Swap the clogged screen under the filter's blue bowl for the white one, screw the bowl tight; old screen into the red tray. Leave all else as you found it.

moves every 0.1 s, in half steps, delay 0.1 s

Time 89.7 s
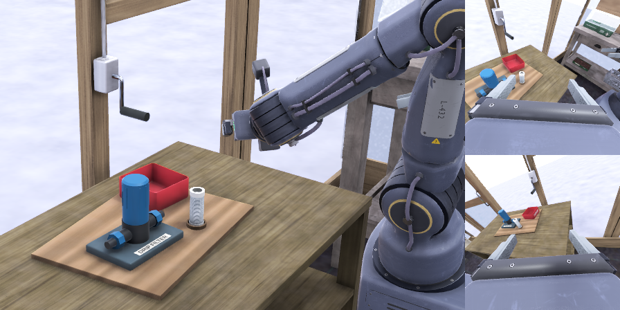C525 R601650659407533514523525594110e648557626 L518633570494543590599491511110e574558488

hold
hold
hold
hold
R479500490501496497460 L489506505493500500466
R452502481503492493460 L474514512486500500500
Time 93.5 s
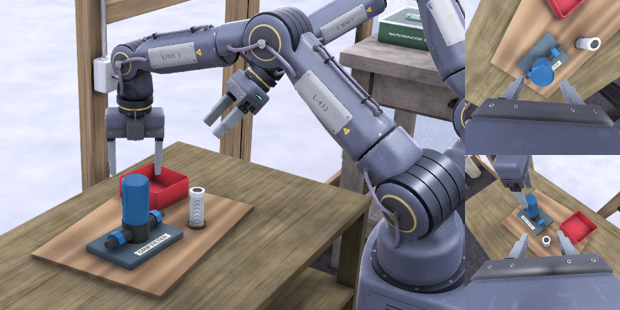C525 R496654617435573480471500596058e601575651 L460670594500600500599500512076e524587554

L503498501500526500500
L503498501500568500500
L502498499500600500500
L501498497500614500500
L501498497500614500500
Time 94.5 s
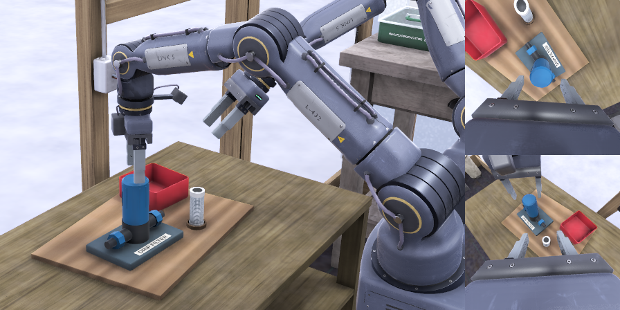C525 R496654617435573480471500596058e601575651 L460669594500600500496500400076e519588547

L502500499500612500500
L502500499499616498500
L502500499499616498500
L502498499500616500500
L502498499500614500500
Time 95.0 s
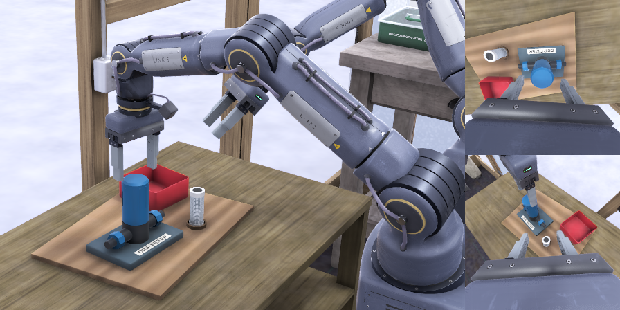C525 R496654617435573480471500596058e601575651 L460670594500600500419500442076e516590543

L502498499500616500500
L502500499500614500500
L503498498500614500500
L503498498500614500500
L502498499500616500500
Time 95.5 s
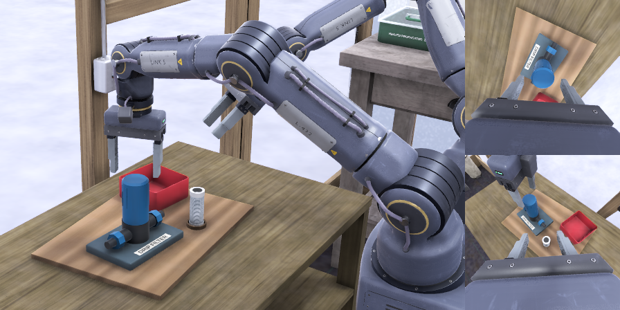C525 R496654617435573480471500596058e601575651 L460669594500600500408500539076e513592539

L502500499500614500500
L503498501500616500500
L502498499500616500500
L502498499500614500500
L502498499500616500500
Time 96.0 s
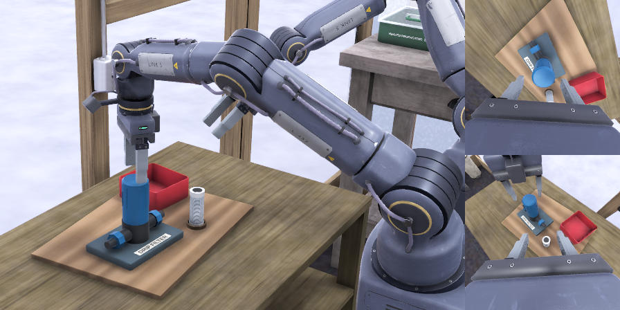C525 R496654617435573480471500596058e601575651 L460670594500600500485500599076e510595536

L502498499502614499500
L502498499502590499500e486518490
L502500499500546500500
hold
hold
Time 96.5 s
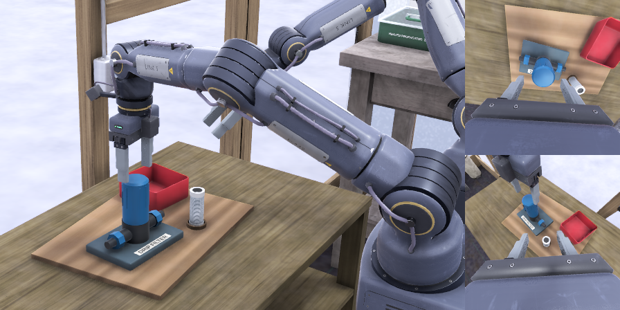C525 R496654617435573480471500596058e601575651 L460670594500600500544500590076e508597534

L502498499500500500500
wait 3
L502514499
L502534499
L502552499
L503556501500500500488
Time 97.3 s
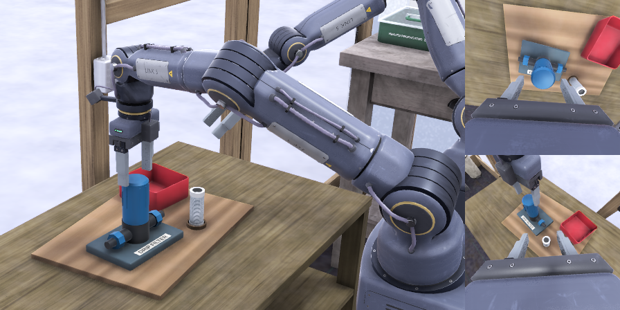C525 R496654617435573480471500596058e601575651 L460674594500600500544500590076e507599534

L503552501
L503538501501500502500
L503522501
L502506499
hold
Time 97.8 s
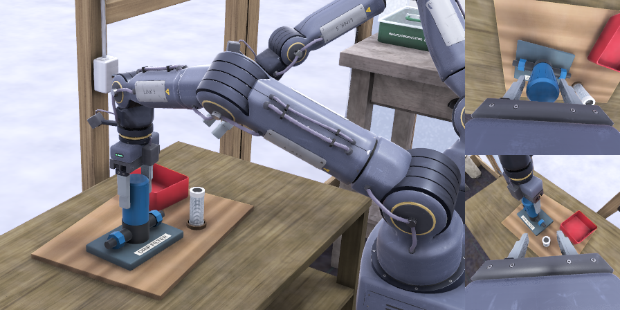C525 R496654617435573480471500596058e601575651 L460685595500600500544500590064e505603534

L502498499500500500485
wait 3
L502498499500500500495
hold
hold
L502502499500496500500
L502504499500492500500
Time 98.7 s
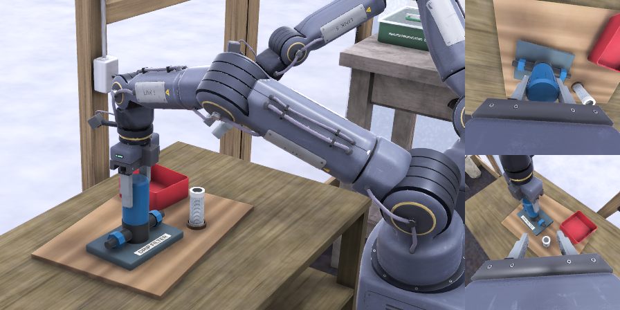C525 R496654617435573480471500596058e601575651 L460685595500600500544500590052e505603535

L502506499500484500500
L502506499500478500500
hold
L501506497500492500500
hold
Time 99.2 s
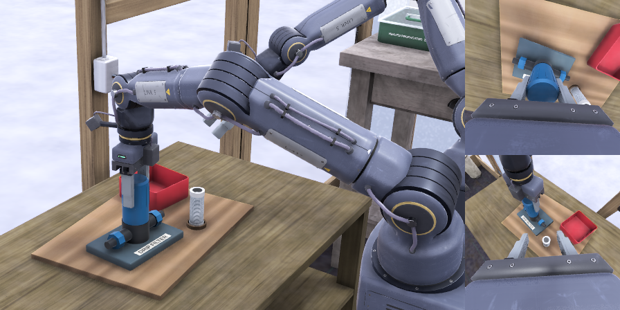C525 R496654617435573480471500596058e601575651 L460685595500600500535500594052e506603535

hold
L502506499500452500500
L502504499500406500500
L502504499500384500500
L502504499500382500500
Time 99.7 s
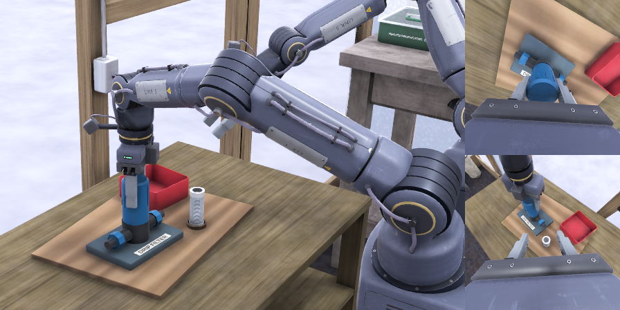C525 R496654617435573480471500596058e601575651 L460685595500600500495500600052e507601537

L502504499498382501500
L502504499498382501500
L503504498500382500500
L503502498500382500500e507494514
L503502498500382500500
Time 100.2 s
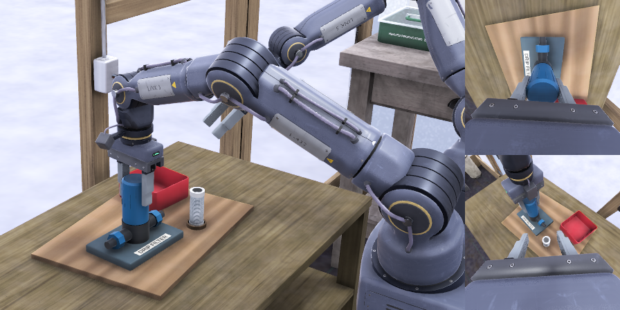C525 R496654617435573480471500596058e601575651 L460684595500600500407500537052e510598541

L503502498500384500500
L503502498500384500500
L503502498500384500500
L503502498500382500500
L503502498500382500500
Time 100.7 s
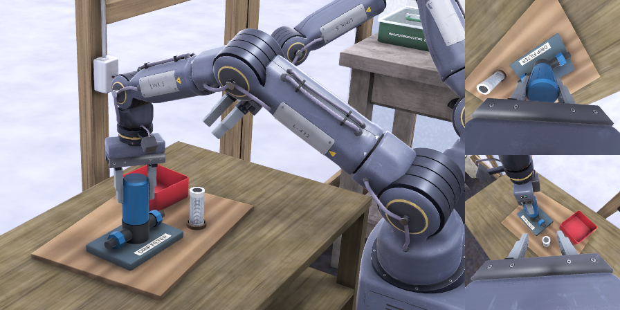C525 R496654617435573480471500596058e601575651 L460684595500600500420500440052e513595545

L503500498500384500500
L503500498500382500500
L503500498500382500500
L503500498500384500500
L503500498500386500500
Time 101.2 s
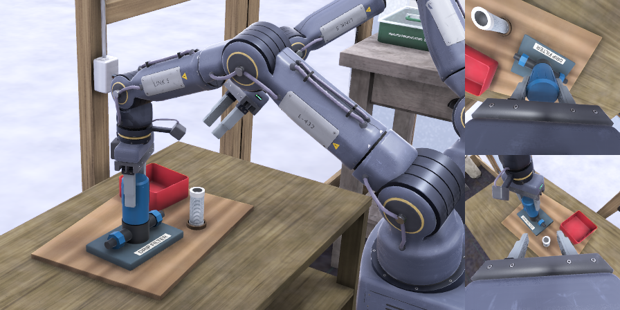C525 R496654617435573480471500596058e601575651 L460684595500600500500500400052e517593550

L504500499500384500500
L504498499500382500500
L504498499500384500500
L504498499500386500500
L504498499500386500500
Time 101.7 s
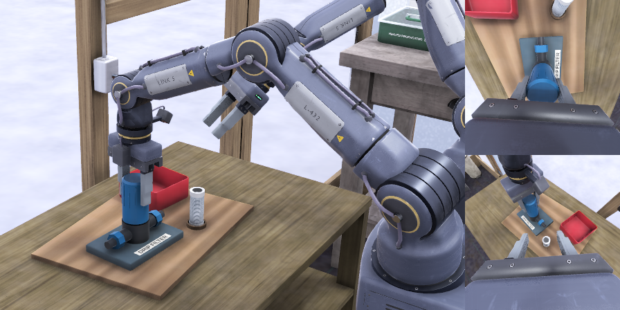C525 R496654617435573480471500596058e601575651 L460684595500600500590500457052e520593556

L504498499500384500500
L504498499500384500500
L504498499500386500500
L503496501500392500500
L503496501500430500500
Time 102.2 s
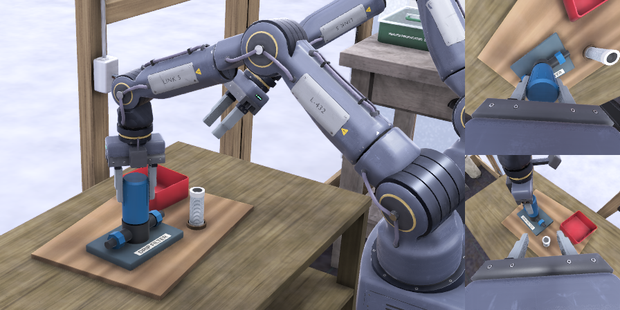C525 R496654617435573480471500596058e601575651 L460684595500600500589500545052e524593562

hold
hold
hold
L502498499500500500510
hold
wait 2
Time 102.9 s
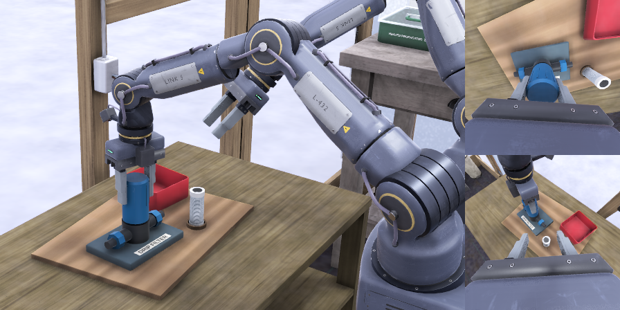C525 R496654617435573480471500596058e601575651 L460684595500600500577500563058e525593563

L503498498
hold
L502498499500526500500
L501498497500570500500
L501498497500602500500e480500473
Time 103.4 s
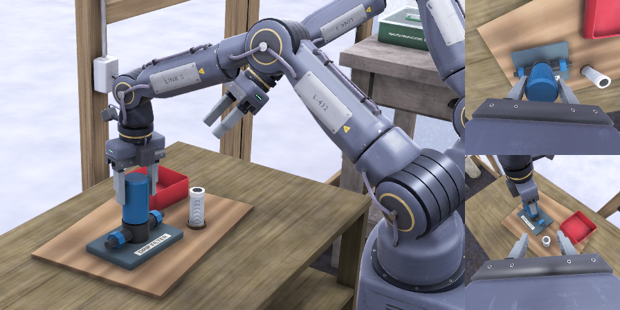C525 R496654617435573480471500596058e601575651 L460684595500600500585500553062e524593562

L501498497500614500500
L500498500500618500500
L502498499500618500500
L502498499502616499500
L502498499502618499500
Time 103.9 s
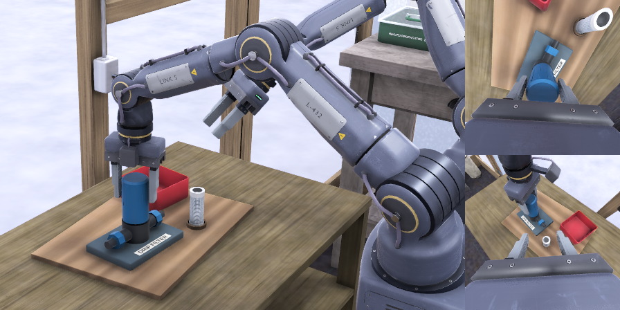C525 R496654617435573480471500596058e601575651 L460684595500600500590500457062e520593555

L501500497500618500500
L502500499500618500500
L502498499500618500500
L500498500500618500500
L503498501500616500500
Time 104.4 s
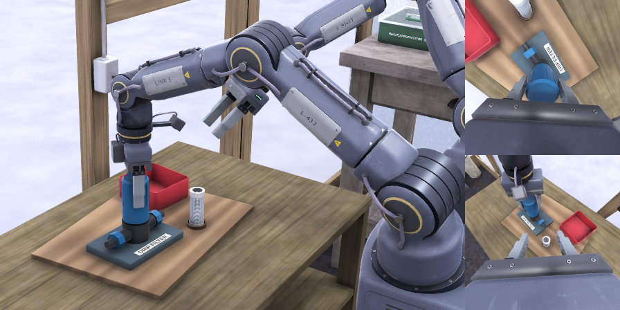C525 R496654617435573480471500596058e601575651 L460684595500600500497500400062e516594549

L503498501500616500500
L503498501500618500500
L502498499500618500500
L502498499500618500500
L502498499500618500500
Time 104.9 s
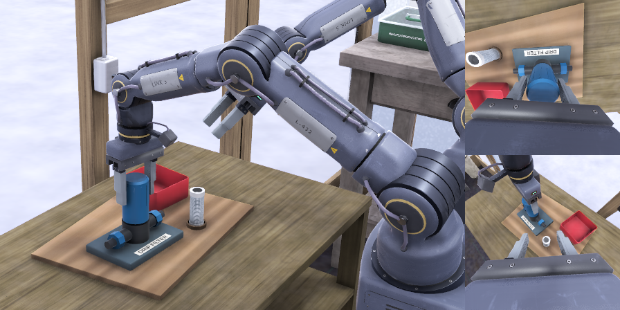C525 R496654617435573480471500596058e601575651 L460684595500600500418500443062e513595545

L503500498500618500500
L503500498500618500500
L503498498500616500500
L503498501500616500500
L503500501500616500500
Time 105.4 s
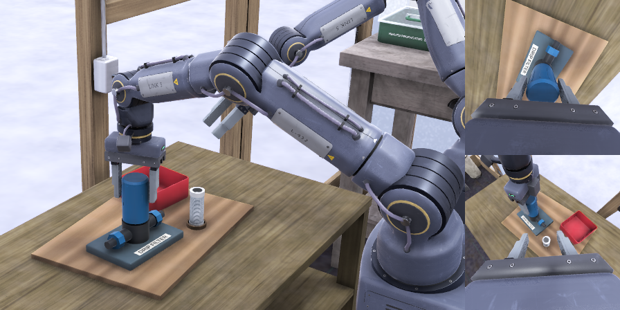C525 R496654617435573480471500596058e601575651 L460684595500600500409500542062e510598540

L502500499500616500500
L503498498500616500500
L503498498500616500500
L502498499500616500500
L502500499500616500500
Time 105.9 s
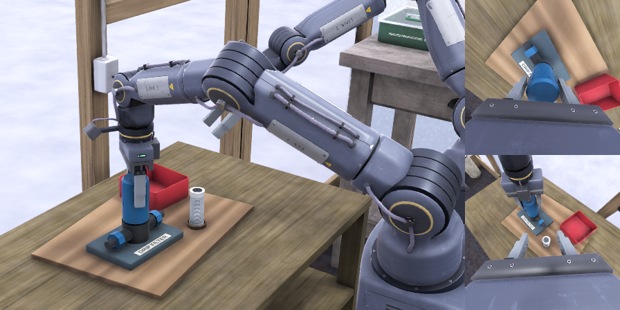C525 R496654617435573480471500596058e601575651 L460684595500600500489500599062e507601536

L502498499500596500486
L502498499500552500500
L502498499500520500500
hold
hold
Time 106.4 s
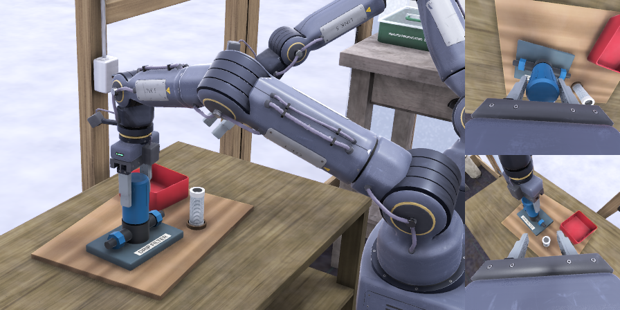C525 R496654617435573480471500596058e601575651 L460684595500600500544500590053e506602535

L502498499
hold
L502498499500500500495
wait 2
L502498499500454500500
L502498499500406500500e504496507
L502498499500382500500
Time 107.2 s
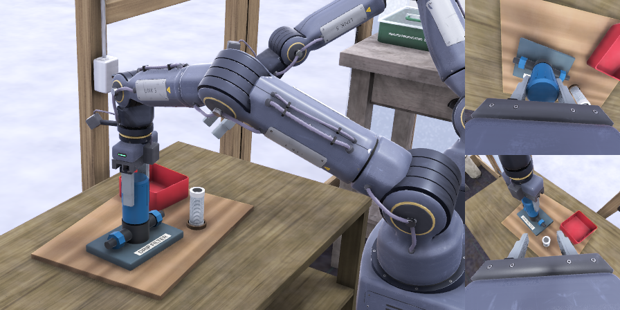C525 R496654617435573480471500596058e601575651 L460684595500600500504500600052e506601536

L502498499500380500500
L502498499500384500500
L502498499500384500500
L502498499500384500500
L502498499500382500500
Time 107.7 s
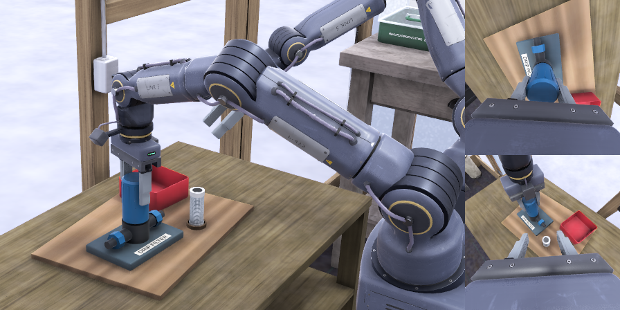C525 R496654617435573480471500596058e601575651 L460684595500600500422500563052e509598539

L502498499498380501500
L502498499498382501500
L502498499500382500500
L502498499498382501500
L502498499498384501500
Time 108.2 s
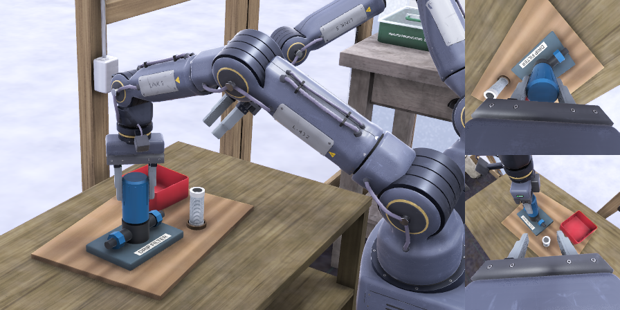C525 R496654617435573480471500596058e601575651 L460684595500600500407500463052e512595544

L501498497498384501500
L501498497498384501500
L502498496500380500500
L503498498500382500500
L503498498499382498500
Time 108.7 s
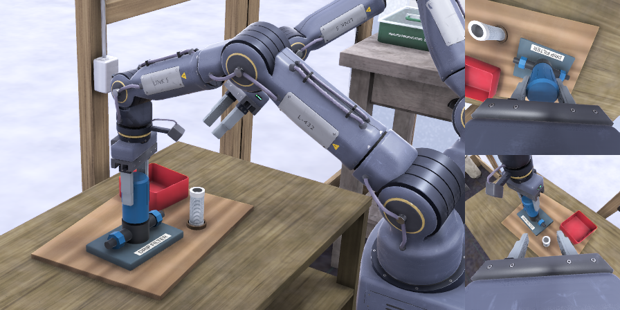C525 R496654617435573480471500596058e601575651 L460683595500600500495500400052e516593549

L503498498499382498500
L503498498500382500500
L503498498500382500500e509502518
L503498498499380498500
L503498498500382500500
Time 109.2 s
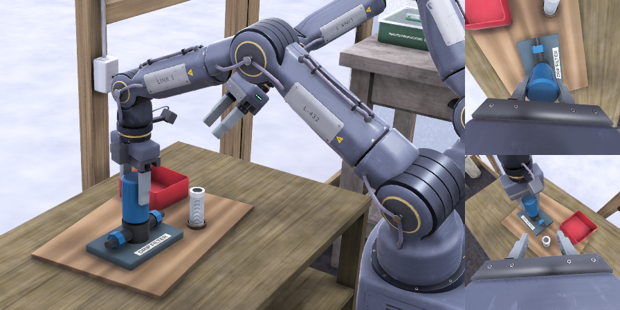C525 R496654617435573480470500596058e601575651 L460683595500600500577500436052e519592554

L503498498500380500500
L503498498500382500500
L503498498500382500500
L504498499500382500500
L504498499500388500500
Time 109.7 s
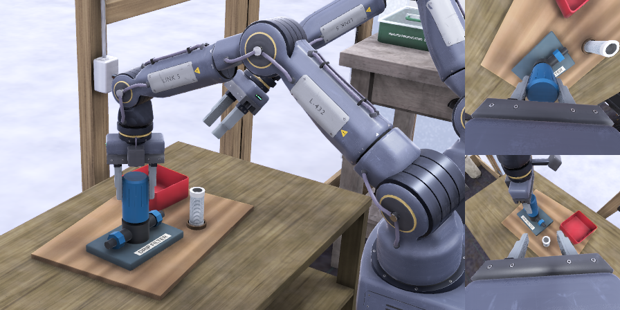C525 R496654617435573480471500596058e601575651 L460683595500600500593500536052e523592560

L502498499500430500500
L502498499500470500500
hold
hold
L502498499500500500511
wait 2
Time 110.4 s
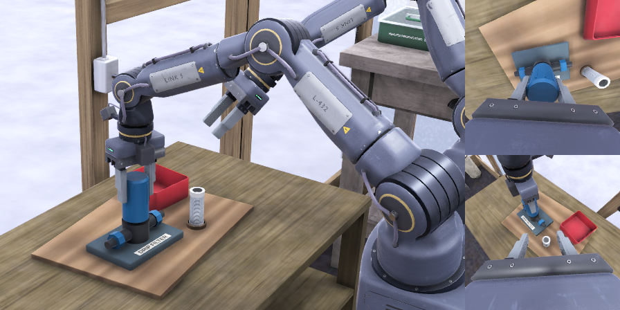C525 R496654617435573480471500596058e601575651 L460683595500600500577500563052e525593562

hold
hold
hold
L502498499500508500500
L502498499500546500500
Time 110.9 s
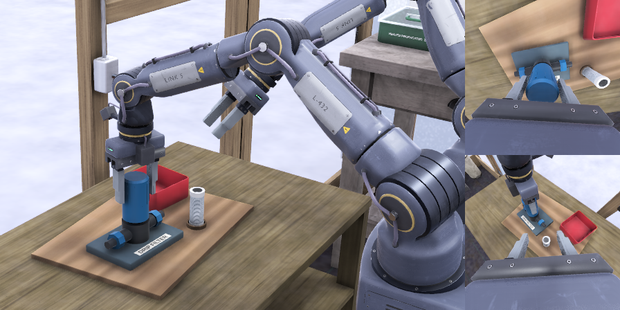C525 R496654617435573480471500596058e601575651 L460683595500600500578500562063e525593562

L502498499500588500500
L501498497500612500500
L502498499500618500500
L501498497500616500500
L502498499502616499500
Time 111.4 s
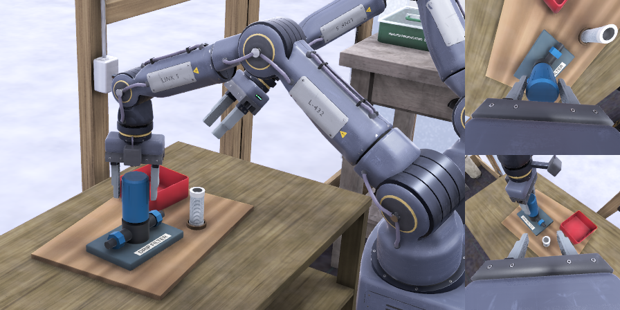C525 R496654617435573480471500596058e601575651 L460683595500600500597500475063e521592557

L502500499502616499500
L502500499500618500500
L502498499500618500500
L502498499500616500500
L500498500500616500500
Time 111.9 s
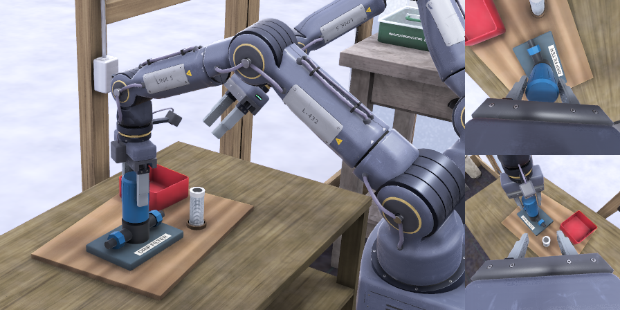C525 R496654617435573480471500596058e601575651 L460683595500600500527500404063e517593551

L502498499500616500500
L503498501500616500500
L502498499500616500500
L502498499500618500500
L502498499500618500500
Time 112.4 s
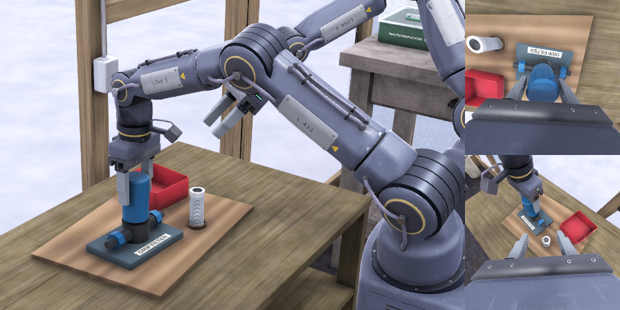C525 R496654617435573480471500596058e601575651 L460683595500600500431500427063e514595546

L503498501500618500500
L503500501500620500500
L503500498500616500500
L503500498500616500500
L502498499500618500500
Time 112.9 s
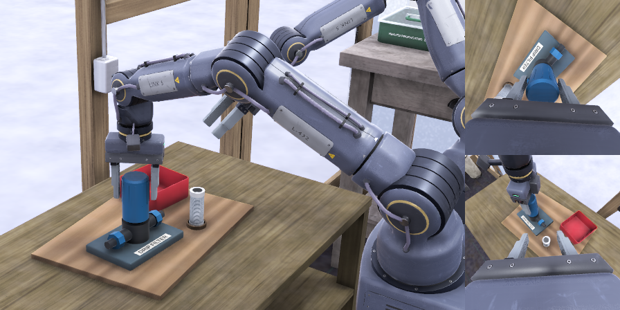C525 R496654617435573480471500596058e601575651 L460683595500600500405500532063e511597541

L503498501500616500500
L503498498500618500500
L503498498500616500500e485516481
L502498499500616500500
L502498499500618500500
